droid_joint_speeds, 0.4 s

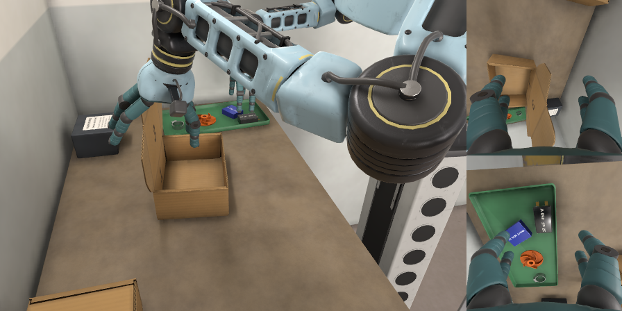R joints -32 35 2 125 29 -84 -79, 288 -317 88, 8 0 -100, -11 99 -1, 104, tips 19 -60 131, 19 60 132, -19 60 132, -19 -60 132. L joints 39 45 -48 115 51 -86 -114, 482 151 250, 30 -17 -94, 93 26 25, 112, tips 19 66 131, 19 -66 131, -19 -66 131, -19 66 131. Torso joints 818. Base. Camera 393 693 554, -7 -83 -55, -100 8 -1

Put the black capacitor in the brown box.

[-0.01, 0.01, -0.01, -0.03, 0.02, 0.01, -0.03, 0.14, 0.000, 0.011, -0.002, 0.000, -0.007, -0.003, 0.000, -0.008, -0.003, 0.000, 0.008, -0.002, 0.00, 0.00, 0.00, 0.00, 0.00, 0.00, 0.00, 0.00, 0.000, 0.000, 0.000, 0.000, 0.000, 0.000, 0.000, 0.000, 0.000, 0.000, 0.000, 0.000, 0.000, 0.000, 0.000, 0.000]
